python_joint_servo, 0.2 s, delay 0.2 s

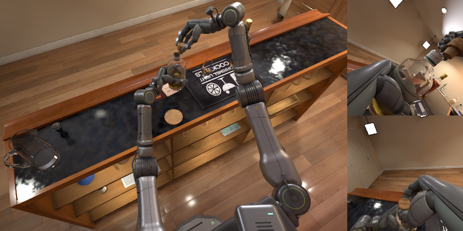R joints 92 35 53 58 -101 42, 813 -209 358, -6 69 -72, 99 -2 -10, 28, tips 18 33 147, 25 79 149, 5 80 149, -15 73 145, -33 75 130. L joints 72 -3 60 55 -56 49, 817 -211 181, -17 -96 -20, -99 17 0, 86, tips 16 -2 150, 24 -113 151, 4 -99 149, -15 -105 145, -33 -110 128. Torso joints 698. Camera 147 171 967, 49 -24 -84, -46 -89 -1
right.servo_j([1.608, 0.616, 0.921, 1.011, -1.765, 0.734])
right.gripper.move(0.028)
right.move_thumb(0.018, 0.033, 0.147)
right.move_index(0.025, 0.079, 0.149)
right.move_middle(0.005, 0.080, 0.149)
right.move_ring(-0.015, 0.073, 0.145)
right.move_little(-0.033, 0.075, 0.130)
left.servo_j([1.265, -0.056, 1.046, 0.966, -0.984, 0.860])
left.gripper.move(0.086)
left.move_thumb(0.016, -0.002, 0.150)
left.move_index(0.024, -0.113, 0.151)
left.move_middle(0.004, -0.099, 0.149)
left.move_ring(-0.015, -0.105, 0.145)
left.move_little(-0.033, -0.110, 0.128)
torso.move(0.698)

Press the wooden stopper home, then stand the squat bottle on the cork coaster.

right.servo_j([1.659, 0.582, 0.834, 0.998, -1.734, 0.703])
right.gripper.move(0.013)
right.move_thumb(0.021, 0.068, 0.134)
right.move_index(0.024, 0.056, 0.142)
right.move_middle(0.006, 0.066, 0.144)
right.move_little(-0.033, 0.076, 0.130)
left.servo_j([1.272, -0.054, 1.041, 0.961, -0.993, 0.865])
left.gripper.move(0.074)
left.move_thumb(0.018, -0.034, 0.151)
left.move_index(0.024, -0.100, 0.153)
left.move_middle(0.005, -0.087, 0.147)
left.move_ring(-0.015, -0.102, 0.145)
left.move_little(-0.033, -0.107, 0.130)
